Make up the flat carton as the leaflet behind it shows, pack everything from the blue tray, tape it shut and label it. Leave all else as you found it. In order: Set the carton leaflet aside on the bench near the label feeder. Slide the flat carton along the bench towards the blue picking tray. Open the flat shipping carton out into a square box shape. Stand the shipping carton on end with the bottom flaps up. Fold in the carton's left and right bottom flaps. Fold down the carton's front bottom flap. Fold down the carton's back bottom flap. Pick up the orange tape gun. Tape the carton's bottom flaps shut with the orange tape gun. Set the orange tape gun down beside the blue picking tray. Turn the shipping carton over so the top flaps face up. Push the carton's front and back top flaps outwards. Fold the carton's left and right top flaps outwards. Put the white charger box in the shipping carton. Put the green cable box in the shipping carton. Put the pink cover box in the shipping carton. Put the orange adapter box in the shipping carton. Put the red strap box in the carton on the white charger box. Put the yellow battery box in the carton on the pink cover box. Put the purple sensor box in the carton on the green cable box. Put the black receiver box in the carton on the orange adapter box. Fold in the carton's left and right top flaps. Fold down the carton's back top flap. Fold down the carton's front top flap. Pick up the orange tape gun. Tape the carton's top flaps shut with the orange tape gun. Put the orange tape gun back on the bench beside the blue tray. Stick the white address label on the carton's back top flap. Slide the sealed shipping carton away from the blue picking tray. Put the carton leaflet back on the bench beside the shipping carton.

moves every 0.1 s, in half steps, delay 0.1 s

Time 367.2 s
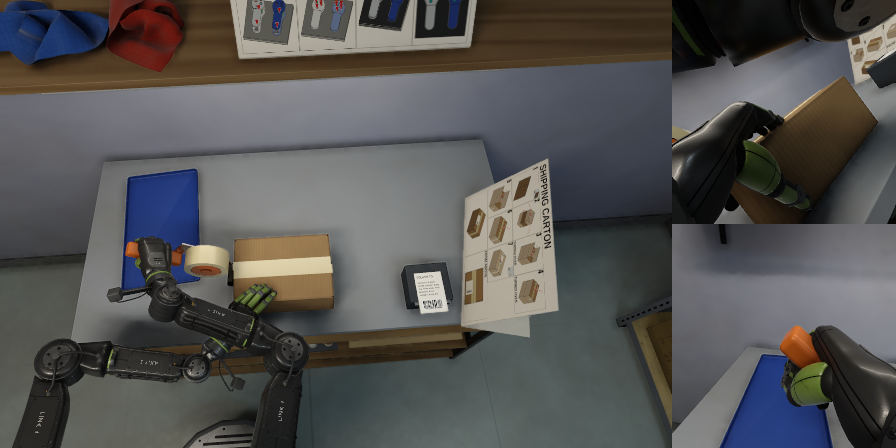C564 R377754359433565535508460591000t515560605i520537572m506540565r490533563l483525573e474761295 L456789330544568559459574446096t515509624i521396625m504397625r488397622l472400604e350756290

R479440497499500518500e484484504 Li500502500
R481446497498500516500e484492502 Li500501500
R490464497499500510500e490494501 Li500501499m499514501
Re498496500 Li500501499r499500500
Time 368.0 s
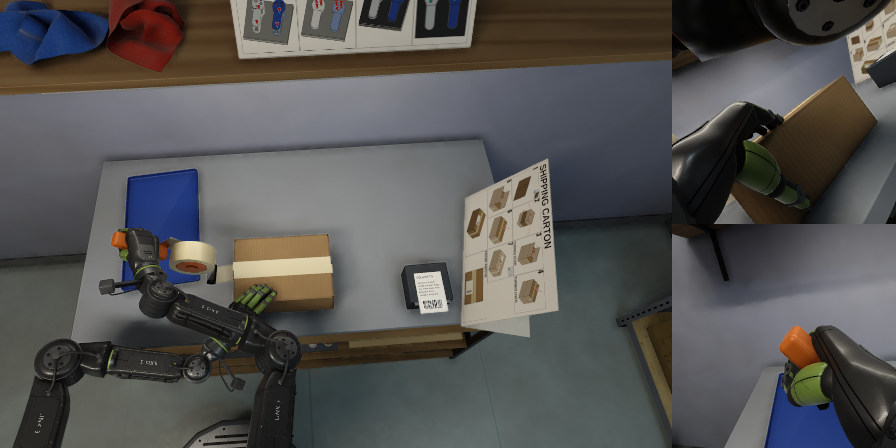C564 R372741358422553534515463592000t515560605i520537572m506540565r490533563l483525573e471760295 L456790330544568559458573446096t515508624i521395624m504395625r487396622l472400604e350757290

Li500499499r500501500
Lm499517502
R502498500 Lm499518502
Li501499499
Li501499499m500519501r500502500
Li501498499
Li500498498
Li500498498m500520501
R502476502498500502500 L497508496t500510496i500485490m499506499r500488495l500491495
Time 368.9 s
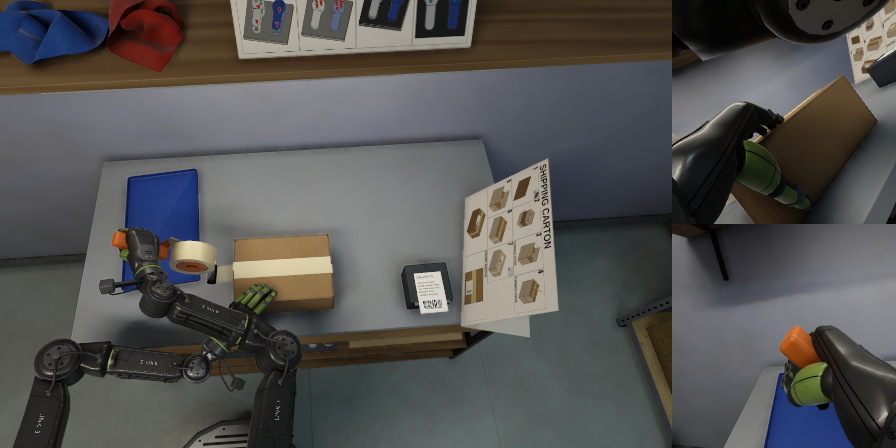C564 R373741359422553534515463592000t515560605i520537572m506540565r490533563l483525573e471760295 L456790330544568559458573446096t515508624i521394624m504396625r487397621l472400604e350757290

R503436506498500514500e496480503 L498490484t500518491i501473478m499497494r500476487l499481486e500476502
R505418507499500524500e494480503 L501474464t499520489i500479482m499495493r500479488e505468503
R505428507500500528500e494496501 L501464439i500493494m500493493r500489493e506472501
R503454506498500527500e492506499 L493468436503500506500i499504504m500485494r500499499
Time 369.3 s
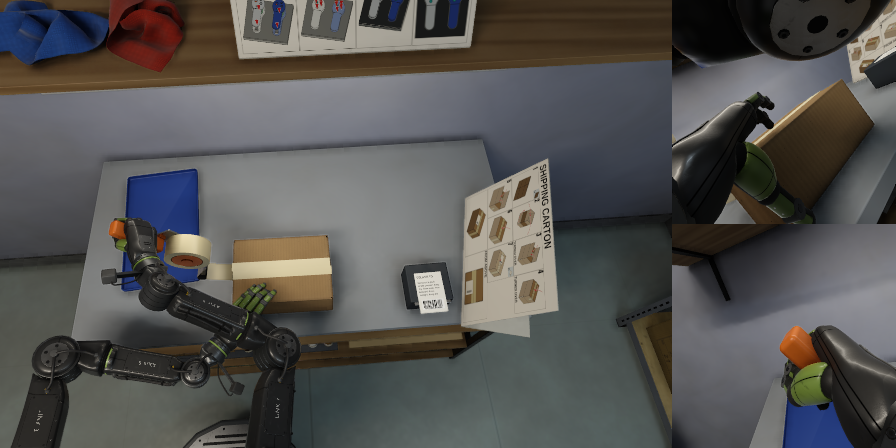C564 R373728361414538533521467592000t515560605i520537572m506540565r490533563l483525573e470758296 L456786323543570557458571444096t515528614i522372607m503391618r487375609l472382592e351752291

R501474504499500518500e493514497 L478476457510500515500t500502498i500505506m501486496l499498498
R501488504500502512500e497514496 L461484481515500520500
R500498502499502506500e500508498 L450488503520500525500i500501502m501495499
R500498500498500502500e504504497 L445490512524500527500m500498500
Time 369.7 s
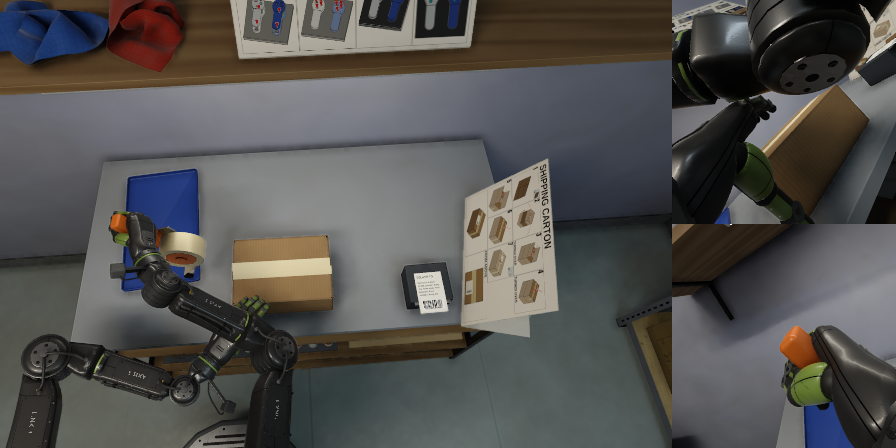C564 R374724363410527534526471592000t515560605i520537572m506540565r490533563l483525573e468761295 L448782318533569565448570452096t515530612i521376612m504377614r487376610l471381591e347744290

R500498498500500500500e502504498 L443490514524500529500l500499499
R500498498500500502500e502504498 L443490514524500529500
R500500498498500502500e500506498 L443490514524502529500
R500500498500500502500e498502500 L444490516524500529500
